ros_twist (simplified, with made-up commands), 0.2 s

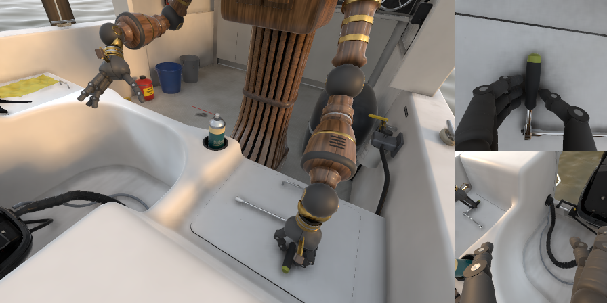R 511 -307 701, 52 54 -67, 64 -76 -12, 126, tips 0 -76 145, 23 103 129, 0 74 147, -23 103 129. L 524 359 439, 2 0 -100, 5 -100 0, 28, tips 0 23 145, 23 -22 147, 0 -22 146, -23 -24 146. Camera 889 308 1041, -68 -35 -64, -51 86 7

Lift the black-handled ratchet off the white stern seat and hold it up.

right_twist: {linear: {x: 0.000, y: 0.000, z: 0.000}, angular: {x: 0.00, y: 0.00, z: 0.00}}
right_gripper: {position: 0.126}
right_thumb: {thumb_x: 0.000, thumb_y: 0.000, thumb_z: 0.000}
right_index: {index_x: 0.000, index_y: 0.000, index_z: 0.000}
right_middle: {middle_x: 0.000, middle_y: 0.000, middle_z: 0.000}
right_ring: {ring_x: 0.000, ring_y: 0.000, ring_z: 0.000}
left_twist: {linear: {x: 0.000, y: 0.000, z: 0.000}, angular: {x: 0.00, y: 0.00, z: 0.00}}
left_gripper: {position: 0.019}
left_thumb: {thumb_x: 0.000, thumb_y: -0.011, thumb_z: 0.000}
left_index: {index_x: 0.000, index_y: 0.013, index_z: 0.000}
left_middle: {middle_x: 0.000, middle_y: 0.013, middle_z: 0.000}
left_ring: {ring_x: 0.000, ring_y: 0.010, ring_z: -0.001}
